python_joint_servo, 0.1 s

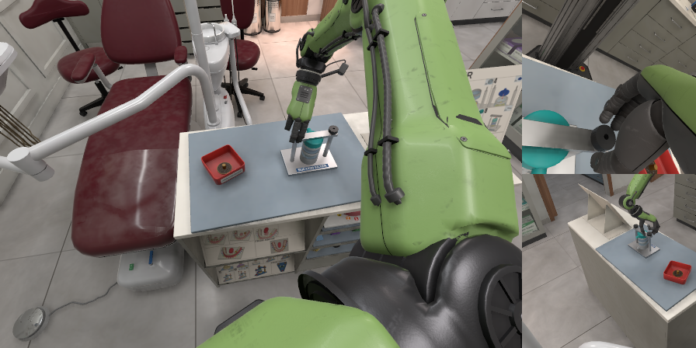R joints -64 144 65 81 14, 480 -382 154, 10 7 -99, -70 72 -2, 35, tips 15 22 124, 24 71 125, 6 72 126, -10 40 66. Torso joints 680. Base. Camera 113 -38 626, 50 -30 -81, -52 -86 0
arm.servo_j([-1.112, 2.506, 1.127, 1.405, 0.251])
arm.gripper.move(0.035)
arm.move_thumb(0.015, 0.022, 0.124)
arm.move_index(0.024, 0.071, 0.125)
arm.move_middle(0.006, 0.072, 0.126)
arm.move_ring(-0.010, 0.040, 0.066)
torso.move(0.680)
base.move(0.000, 0.000, 0.000)

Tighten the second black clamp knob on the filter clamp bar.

arm.servo_j([-1.113, 2.508, 1.126, 1.406, 0.250])
arm.gripper.move(0.034)
arm.move_thumb(0.014, 0.022, 0.124)
